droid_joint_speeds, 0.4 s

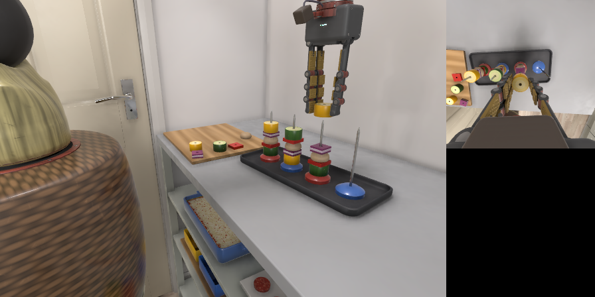R joints 32 14 24 93 0 48 -18, 515 -304 182, 1 0 -100, -25 -97 0, 37. Torso joints 266. Camera -20 -510 279, 69 65 -33, 68 -74 -3

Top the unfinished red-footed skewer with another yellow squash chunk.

[0.00, 0.04, 0.03, -0.01, 0.00, -0.06, 0.00, 0.76, 0.000]
